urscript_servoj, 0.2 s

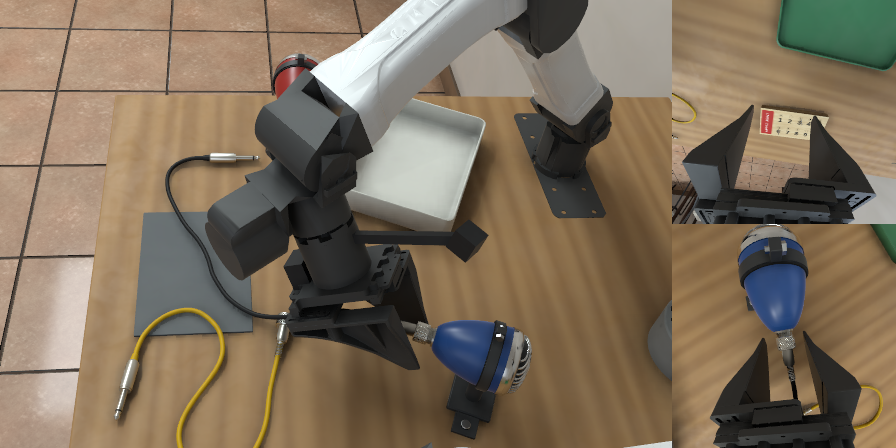R joints 33 41 75 73 58 52, 319 8 61, -38 38 -84, 41 89 21, 48. L joints 0 26 75 80 89 1, 398 294 112, -2 -2 -100, -1 100 -2, 75. Camera 493 394 663, -14 -66 -74, -99 11 9
servoj([0.5729, 0.7078, 1.3013, 1.2724, 1.0203, 0.9113]) # right
rq_move(92) # right
servoj([0.0042, 0.4456, 1.3151, 1.3979, 1.5461, 0.0188]) # left
rq_move(0) # left

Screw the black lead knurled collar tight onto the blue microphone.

servoj([0.5240, 0.5069, 1.6608, 0.8370, 0.8343, 0.8812]) # right
